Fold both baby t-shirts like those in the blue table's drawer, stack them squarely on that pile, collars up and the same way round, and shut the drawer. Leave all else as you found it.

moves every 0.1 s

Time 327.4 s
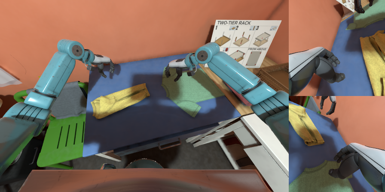C554 R540606360500600500430500571035t515522624i521572626m504572626e600568286 L448604366499600500442500419035t515478624i521428626m505428625e407578285 E500555

L516503496500505500500t500501500i500499500m500499500
L533507493500510500500
L542508491500512500500
L542508491500512500500
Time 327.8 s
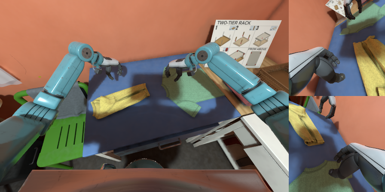C554 R540606360500600500430500571035t515522624i521572626m504572626e600568286 L460606363499600501432500427036t515479624i521427626m505427625e411579286 E500555

L541508490500513500500
L541508490500513500500
L541508491500512499500
L541508491499512499500
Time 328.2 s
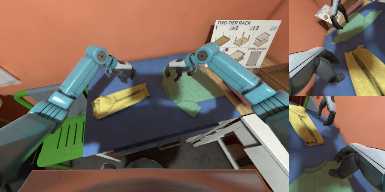C554 R540606360500600500430500571035t515522624i521572626m504572626e600568286 L478610359500600500420500440037t515479624i521427626m505427625e419581288 E500555

L541508491500512500500
L541508491500512500500
L541508491500512500500
L538507491500512500500
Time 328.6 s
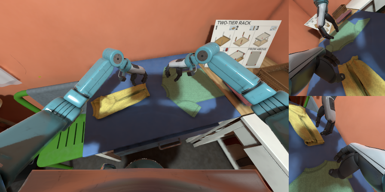C554 R540606360500600500430500571035t515522624i521572626m504572626e600568286 L495613355499600500411500455037t515479624i521427626m505427625e429581291 E500555

L524504494500508500500
L509502498
L501500500500500499500
hold
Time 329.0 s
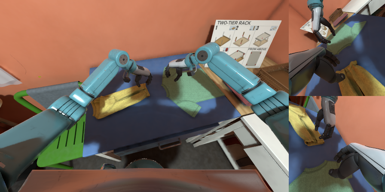C554 R540606360500600500430500571035t515522624i521572626m504572626e600568286 L499614354500600500408500460037t515479624i521427626m505427625e433581292 E500555

hold
L503517499499502502500t500503500i500497500m500497500
L506532498499503503500
L506530498499503503500
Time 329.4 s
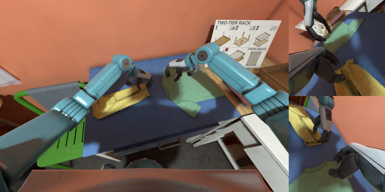C554 R540606360500600500430500571035t515522624i521572626m504572626e600568286 L500622353497600499407497462041t515481624i521425626m505424625e435581291 E500555

L503518499
L500511499
L499510499
L500510500
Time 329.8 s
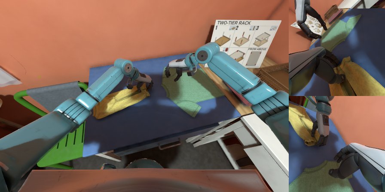C554 R540606360500600500430500571035t515522624i521572626m504572626e600568286 L500627353496600499407496463042t515482624i521425626m505424625e437583290 E500555

L500509500
L500506500
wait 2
L499502500t501498500i500501500m500502500
L498502499t501493499i500504499
